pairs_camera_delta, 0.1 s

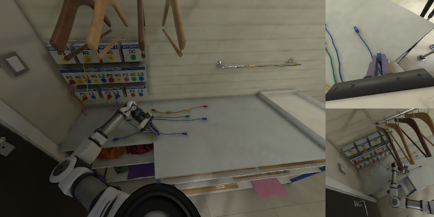R -40 148 681, 65 71 27, -39 61 -69, 12. Base. Camera 607, 0 -74 -67

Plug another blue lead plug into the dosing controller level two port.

position x=-36 y=-30 z=-28 rotation rx=+0.0 ry=-4.7 rz=-4.2 grip=-4 | base forward=+0 left=+0 turn_left=+0.0
